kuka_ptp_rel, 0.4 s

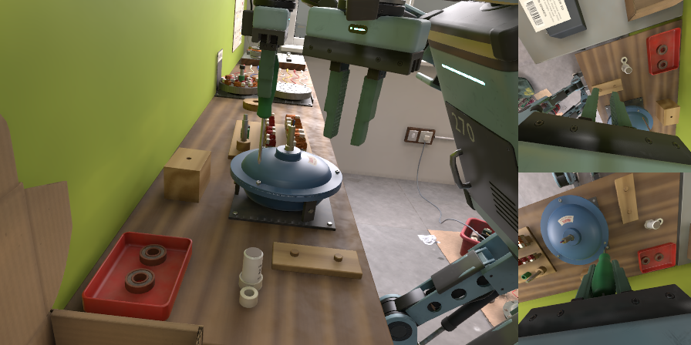R joints 137 2 -87 75 -74 97 -102, 495 51 249, 0 0 -100, 6 100 0, 27. L joints 154 60 -100 122 -65 97 122, 399 268 258, 1 -1 -100, 87 -50 1, 22. Torso joints 374. Base. Camera 484 689 387, 1 -91 -42, -99 -5 9

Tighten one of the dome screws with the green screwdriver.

R: PTP_REL {A1 -0.28, A2 -0.06, A3 0.08, A4 0.71, A5 -0.30, A6 -0.24, A7 -1.31}
R: GRIP(0.0)
